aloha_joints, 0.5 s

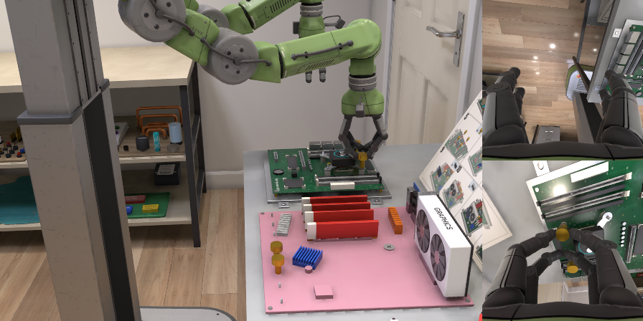R joints -27 19 22 53 142 113 0, 541 34 67, 5 0 -100, -99 16 -5, 17, tips 18 -16 147, 18 17 147, -18 7 143, -18 -7 143. L joints 24 -14 55 75 67 -156 140, 435 356 169, 0 0 -100, 13 -99 0, 126, tips 18 74 147, 18 -74 147, -18 -74 147, -18 74 147. Torso joints 788. Base. Camera 368 -1186 588, -8 91 -41, 100 7 -4
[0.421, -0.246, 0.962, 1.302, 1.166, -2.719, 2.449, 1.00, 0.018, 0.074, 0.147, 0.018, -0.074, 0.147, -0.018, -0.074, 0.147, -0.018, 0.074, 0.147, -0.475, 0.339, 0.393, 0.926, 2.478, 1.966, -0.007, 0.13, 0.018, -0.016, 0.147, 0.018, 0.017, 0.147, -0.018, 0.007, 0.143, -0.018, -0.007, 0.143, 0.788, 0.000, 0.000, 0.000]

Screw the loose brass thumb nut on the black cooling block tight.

[0.421, -0.246, 0.962, 1.301, 1.166, -2.719, 2.449, 1.00, 0.018, 0.074, 0.147, 0.018, -0.074, 0.147, -0.018, -0.074, 0.147, -0.018, 0.074, 0.147, -0.454, 0.436, 0.272, 0.941, 2.444, 1.982, 1.133, 0.02, 0.018, -0.013, 0.146, 0.018, 0.011, 0.145, -0.018, 0.011, 0.145, -0.018, -0.012, 0.145, 0.788, 0.000, 0.000, 0.000]
